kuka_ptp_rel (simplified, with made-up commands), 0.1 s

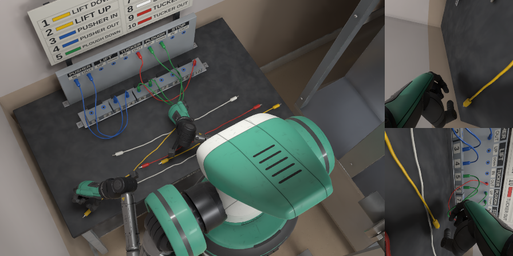R joints 12 12 -50 108 -34 -90 13, 420 -88 39, 19 -65 -74, 95 32 -4, 9, tips 17 30 107, 18 64 108, 7 43 74, -10 40 66, -22 39 59. L joints -27 28 -3 133 -29 -91 24, 285 400 52, -25 61 -76, -92 -39 -1, 9, tips 18 -30 106, 18 -65 107, 7 -43 74, -10 -40 66, -21 -39 59. Torso joints 359. Base. Camera -141 326 1492, 31 -26 -91, -51 -86 7

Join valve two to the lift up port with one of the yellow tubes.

R: PTP_REL {A1 -0.12, A2 -0.04, A3 -0.10, A4 -0.54, A5 -0.14, A6 0.43, A7 0.40}
R: GRIP(9.0)
L: PTP_REL {A1 -1.09, A2 -0.23, A3 -0.27, A4 -0.80, A5 -0.75, A6 1.27, A7 1.24}
L: GRIP(9.2)
